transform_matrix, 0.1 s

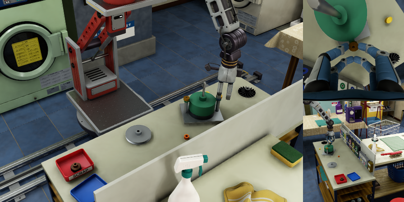R 827 100 97, 0 1 -100, -64 77 0, 20, tips 19 -17 147, 18 18 146, -18 6 142, -18 -6 142. Base. Camera 1548 -766 911, -65 45 -61, 57 82 0
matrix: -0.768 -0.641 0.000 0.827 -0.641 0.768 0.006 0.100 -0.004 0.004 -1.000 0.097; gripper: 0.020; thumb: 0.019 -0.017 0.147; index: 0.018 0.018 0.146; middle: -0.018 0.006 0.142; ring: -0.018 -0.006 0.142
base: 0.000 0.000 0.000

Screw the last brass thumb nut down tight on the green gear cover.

matrix: -0.975 -0.221 0.003 0.830 -0.221 0.975 0.005 0.094 -0.004 0.005 -1.000 0.098; gripper: 0.005; thumb: 0.019 -0.003 0.141; index: 0.018 0.000 0.138; middle: -0.018 -0.002 0.138; ring: -0.018 0.003 0.138
